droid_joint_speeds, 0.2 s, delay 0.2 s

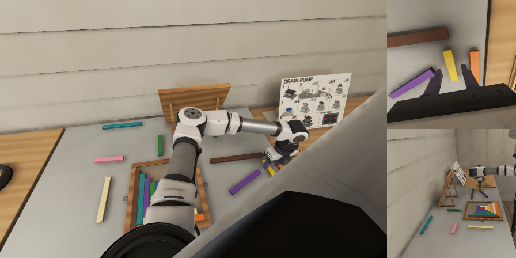R joints 33 86 99 92 94 82 74, 338 -532 39, -1 1 -100, -34 -94 0, 46. Torso joints 667. Base. Camera 236 -45 658, 57 -38 -73, -56 -83 0

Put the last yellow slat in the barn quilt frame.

[0.00, -0.01, 0.01, 0.00, 0.01, -0.01, 0.00, 0.58, 0.000, 0.000, 0.000, 0.00]
